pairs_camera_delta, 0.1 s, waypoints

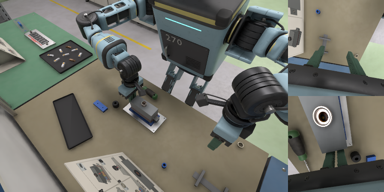R -57 18 752, -1 62 78, -66 59 -47, 8. L 217 121 453, 1 62 78, 65 -60 46, 60. Base. Camera 1504, -1 -62 -78

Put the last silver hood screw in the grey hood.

R: rotation rx=-0.2 ry=+0.0 rz=-0.6 grip=+14 | L: position x=+0 y=-1 z=+0 rotation rx=-0.2 ry=+0.0 rz=-0.1 | base forward=+0 left=+0 turn_left=+0.0
